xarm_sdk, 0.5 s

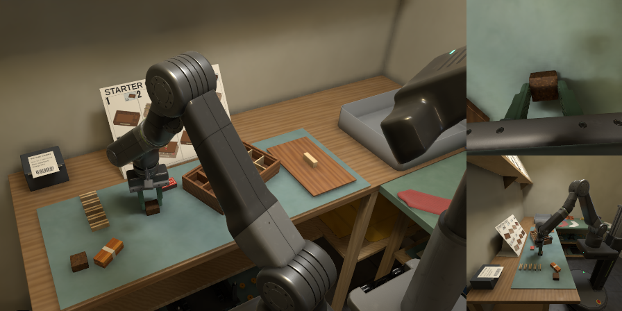R 585 124 879, 0 0 -100, 17 98 0, 39. Base. Camera -312 363 1741, 69 -40 -60, -48 -88 2
arm.set_servo_cartesian([585.4, 124.2, 879.5, -179.8, -0.1, 170.0])
arm.set_gripper_position(302)
base.move(0.0, 0.0, 0.0)

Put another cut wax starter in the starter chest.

arm.set_servo_cartesian([589.2, 97.6, 924.9, -179.9, -0.2, 165.0])
arm.set_gripper_position(225)
